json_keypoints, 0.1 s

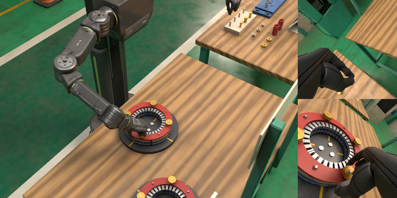R 486 -454 79, 0 0 -100, 47 88 0, 30, tips 13 12 104, 14 71 106, 5 36 62, -8 34 55, -18 32 50. L 453 358 239, 0 0 -100, -95 30 0, 0, tips 12 -33 103, 16 -42 105, 5 -37 57, -8 -34 51, -18 -34 46. Base. Camera 1040 -1089 1172, -42 54 -72, 79 61 -1
{"right": {"points": [486.0, -454.1, 198.8, 474.1, -475.6, 78.8, 497.4, -431.7, 78.9], "thumb": [12.9, 11.5, 104.3], "index": [14.1, 71.3, 105.6], "middle": [5.1, 36.3, 62.2], "ring": [-8.3, 33.9, 55.1], "little": [-17.5, 32.4, 50.1]}, "left": {"points": [452.1, 357.7, 358.5, 443.1, 360.6, 238.5, 462.2, 354.6, 238.6], "thumb": [11.6, -33.3, 103.3], "index": [16.1, -41.6, 105.1], "middle": [5.5, -36.9, 57.3], "ring": [-8.3, -34.5, 50.9], "little": [-17.8, -33.8, 45.9]}, "base": [0.0, 0.0, 0.000]}

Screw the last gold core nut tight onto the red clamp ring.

{"right": {"points": [497.2, -445.2, 197.7, 486.3, -465.7, 77.7, 508.5, -424.3, 77.8], "thumb": [12.9, 11.6, 104.4], "index": [12.5, 66.0, 105.5], "middle": [5.1, 36.3, 62.3], "ring": [-8.3, 33.9, 55.2], "little": [-17.6, 32.5, 49.4]}, "left": {"points": [452.0, 358.0, 358.6, 442.9, 360.7, 238.6, 462.0, 354.8, 238.7], "thumb": [12.1, -36.9, 101.9], "index": [16.1, -42.6, 105.1], "middle": [5.4, -36.9, 57.8], "ring": [-8.4, -34.1, 51.1], "little": [-17.5, -33.8, 45.9]}, "base": [-0.2, -0.1, 0.000]}
